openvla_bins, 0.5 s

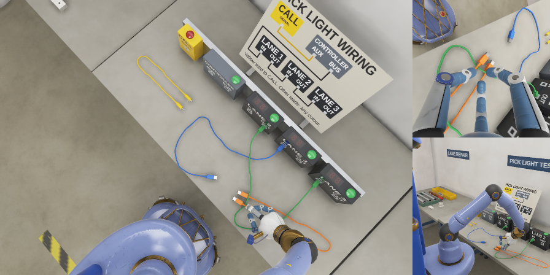R 165 262 1047, -44 -23 87, 26 -96 -12, 22, tips 0 -19 147, 16 9 146, -16 9 147. Base. Camera 1143, -1 -17 -98

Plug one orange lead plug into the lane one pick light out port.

120 122 132 125 135 138 40 128 128 128 128 128 128 128 128 128 128 128 128
